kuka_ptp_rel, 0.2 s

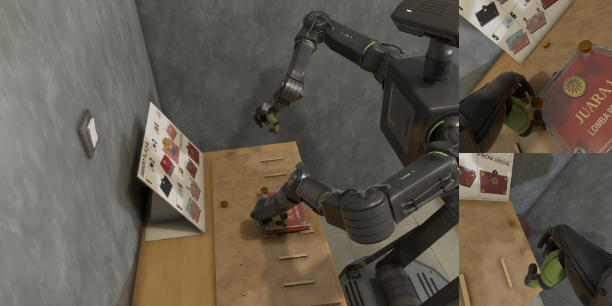R joints 113 55 -125 124 -121 88 -59, 442 -302 130, 1 0 -100, 64 -77 1, 21, tips 17 22 106, 17 72 108, 7 43 74, -10 41 65, -21 39 60. L joints 93 34 -116 110 -136 52 -100, 485 77 44, -1 -1 -100, -95 32 1, 17, tips 17 -25 106, 17 -69 108, 6 -43 74, -10 -40 66, -22 -39 60. Torso joints 418. Base. Camera 550 970 992, 2 -80 -59, -99 6 -11

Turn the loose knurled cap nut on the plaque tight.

R: PTP_REL {A1 -0.13, A2 -0.05, A3 -0.05, A4 -0.06, A5 -0.11, A6 -0.08, A7 0.07}
L: PTP_REL {A1 -3.05, A2 -6.03, A3 4.00, A4 -1.04, A5 0.81, A6 19.68, A7 20.77}
L: GRIP(16.7)
SET_torso({t1 0.9})
